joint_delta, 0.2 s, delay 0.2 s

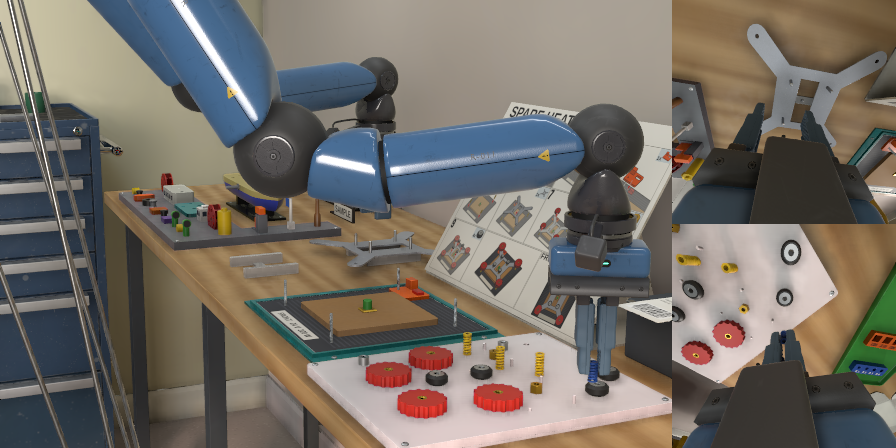R joints 29 25 74 0 -98 -88, 524 -463 55, 0 -1 -100, 86 -51 0, 9. L joints 9 34 61 0 -95 -10, 628 306 68, 0 0 -100, -2 -100 0, 54. Torso joints 727. Base. Camera -97 -1289 405, 37 91 -20, 93 -38 0

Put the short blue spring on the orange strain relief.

R424456603500437662491 B500500500
